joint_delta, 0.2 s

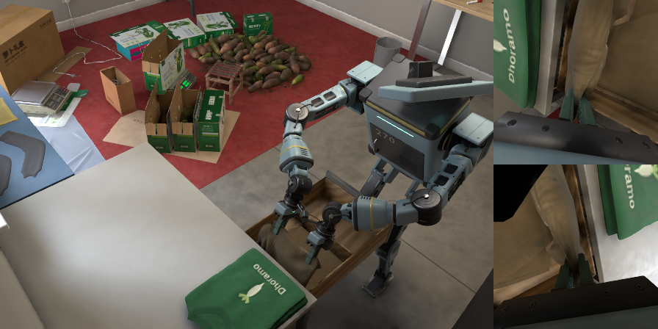R joints 110 15 -106 70 63 -56 -22, 683 -83 209, 50 3 -87, 87 -1 50, 12. L joints 107 14 -102 68 59 -62 -22, 678 87 196, 48 5 -87, -88 0 -48, 9. Torso joints 415. Base. Camera 1504 650 1558, -49 -55 -68, -76 65 2

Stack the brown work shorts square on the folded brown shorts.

R480499492496474521513495 L480493488490471514523496
